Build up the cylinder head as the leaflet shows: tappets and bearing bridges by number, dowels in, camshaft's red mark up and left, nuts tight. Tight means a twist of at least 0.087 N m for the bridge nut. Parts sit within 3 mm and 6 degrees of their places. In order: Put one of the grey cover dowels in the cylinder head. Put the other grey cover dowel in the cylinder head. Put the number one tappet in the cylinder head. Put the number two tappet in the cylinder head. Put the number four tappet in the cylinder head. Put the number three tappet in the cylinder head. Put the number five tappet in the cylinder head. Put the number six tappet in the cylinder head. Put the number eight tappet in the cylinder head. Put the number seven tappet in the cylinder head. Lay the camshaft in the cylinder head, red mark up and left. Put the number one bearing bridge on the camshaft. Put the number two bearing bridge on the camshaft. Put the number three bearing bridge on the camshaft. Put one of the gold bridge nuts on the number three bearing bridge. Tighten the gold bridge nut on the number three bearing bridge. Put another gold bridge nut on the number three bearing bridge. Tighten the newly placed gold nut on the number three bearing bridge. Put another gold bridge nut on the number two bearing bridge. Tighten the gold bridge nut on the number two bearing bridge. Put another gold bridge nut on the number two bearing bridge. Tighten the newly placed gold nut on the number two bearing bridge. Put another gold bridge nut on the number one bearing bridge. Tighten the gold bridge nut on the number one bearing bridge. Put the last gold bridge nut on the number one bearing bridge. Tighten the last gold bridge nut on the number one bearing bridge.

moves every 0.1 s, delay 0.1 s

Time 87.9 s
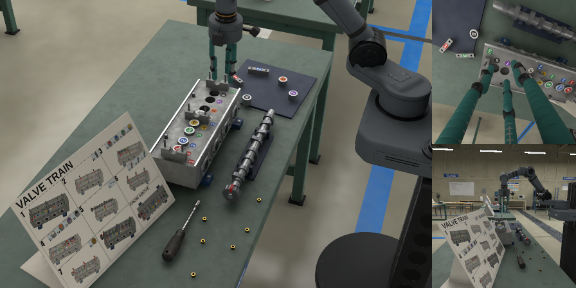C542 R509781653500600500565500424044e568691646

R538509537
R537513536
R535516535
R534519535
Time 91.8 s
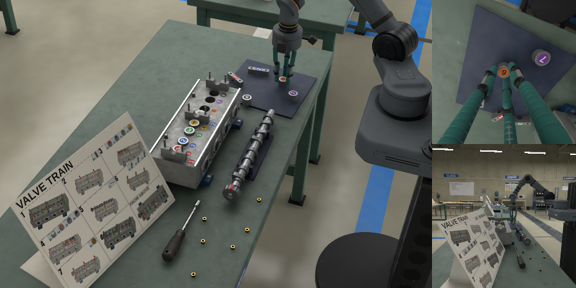C542 R558821703500600499566499425030e588701679

R484461484
R474466475
R467471469500500499500
R466474467
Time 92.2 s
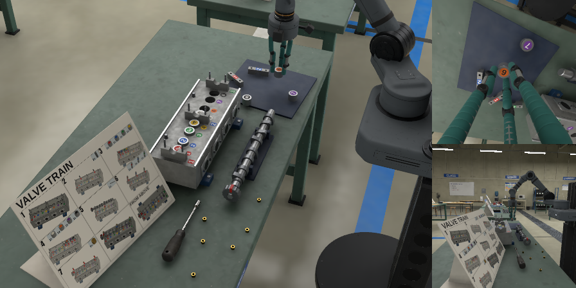C542 R549805695500600500566500425030e586693669

R466475467
R466475467
R465476467
R465476467
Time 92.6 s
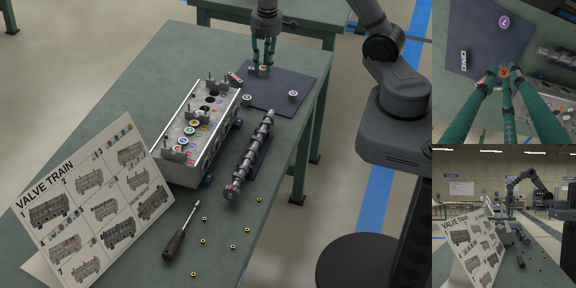C542 R534794680501600500565500424030e580690659

R465476467
R465477467
R465478467
R464480466
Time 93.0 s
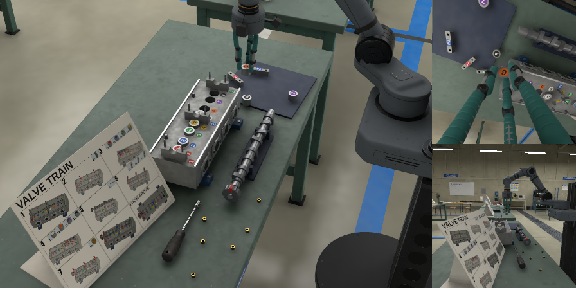C542 R519783665501600500565499424030e571690650

R463484465
R463490465e472512481
R463501465e470516482
R464513467
